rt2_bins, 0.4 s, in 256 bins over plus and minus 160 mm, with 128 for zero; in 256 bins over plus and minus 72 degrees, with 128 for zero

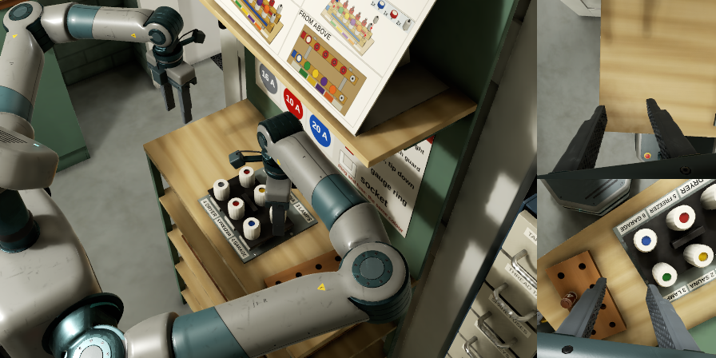R 527 -77 136, 1 0 -100, 68 74 1, 56. L 528 355 116, 0 0 -100, 16 -99 0, 56. Base. Camera 54 -696 1202, 37 52 -77, 81 -59 -1

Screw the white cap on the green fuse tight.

0 96 80 128 128 128 128 143 128 128 128 128 128 128 143 128 128 128
